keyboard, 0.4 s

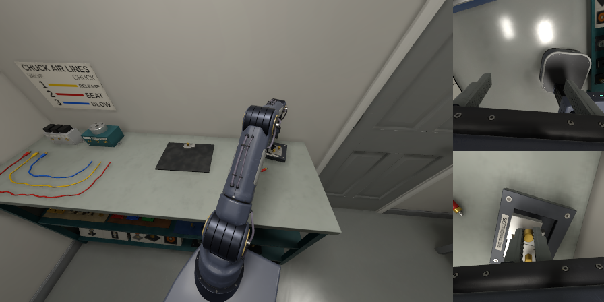R 239 580 653, 0 100 -1, -4 1 100, 14. L -519 403 -308, 0 100 0, 40 0 91, 110. Base. Head -66 45. Camera 657, 0 71 71, 100 0 0

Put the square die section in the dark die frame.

R> f10 x14
